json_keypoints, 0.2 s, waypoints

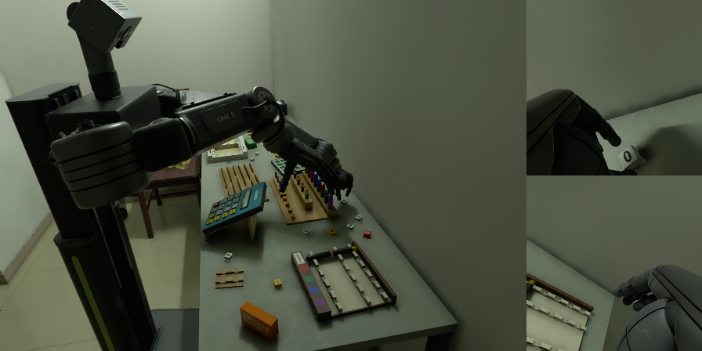R 527 -201 291, 0 0 -100, 100 0 0, 81, tips 13 -10 103, 18 89 104, 3 90 105, -11 90 102, -24 88 86. L 685 177 40, 0 0 -100, -77 -64 1, 15, tips 12 -20 105, 12 -59 106, 5 -37 62, -8 -34 56, -18 -33 50. Base. Camera 478 -826 640, -6 89 -45, 100 3 -7
{"right": {"points": [527.6, -201.5, 410.7, 477.1, -201.5, 290.8, 577.7, -201.5, 290.6], "thumb": [12.6, -10.4, 103.3], "index": [17.7, 89.0, 104.3], "middle": [3.3, 89.6, 105.3], "ring": [-10.5, 89.9, 102.2], "little": [-23.7, 87.8, 85.8]}, "left": {"points": [685.0, 177.8, 160.1, 671.0, 165.8, 40.2, 698.1, 188.6, 40.0], "thumb": [12.3, -19.6, 104.5], "index": [12.5, -58.6, 105.7], "middle": [5.2, -36.6, 62.1], "ring": [-8.1, -33.8, 55.6], "little": [-18.0, -32.7, 50.5]}, "base": [0.0, 0.0, 0.000]}

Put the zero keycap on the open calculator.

{"right": {"points": [527.7, -201.7, 410.6, 477.2, -201.7, 290.7, 577.8, -201.8, 290.5]}, "left": {"points": [686.1, 180.7, 156.1, 672.1, 168.8, 36.2, 698.9, 191.6, 36.0], "thumb": [12.1, -20.0, 104.7], "index": [12.3, -58.7, 105.7], "middle": [5.1, -36.0, 62.1], "ring": [-8.1, -33.9, 55.6], "little": [-17.6, -32.9, 50.1]}}
